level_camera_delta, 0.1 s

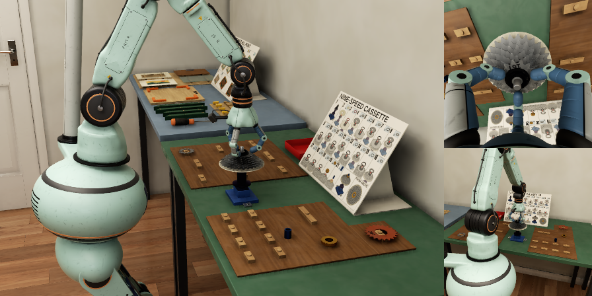R 55 574 1576, 0 100 1, 43 0 90, 46, tips 0 -31 133, 27 15 133, -26 16 133. Base. Camera 718, 0 33 94, 100 1 0

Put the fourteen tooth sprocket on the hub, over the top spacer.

R500494500500500500501t500500500i500500500m500500500
